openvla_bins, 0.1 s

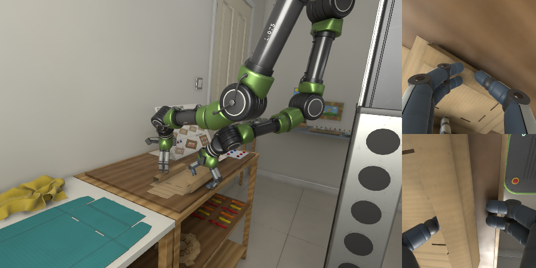R 6 204 924, -18 94 28, 85 29 -45, 43, tips 0 -31 130, 12 30 130, -12 30 131. L -153 144 972, -7 97 22, 1 -22 97, 16, tips 0 17 146, 12 -16 147, -12 -16 147. Base. Camera 1195, 6 -97 -22

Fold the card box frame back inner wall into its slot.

125 127 131 129 126 130 94 128 128 128 128 128 128 128 128 128 128 128 128 128 128 128 45 128 128 128 128 128 128 128 128 128 128 128 128
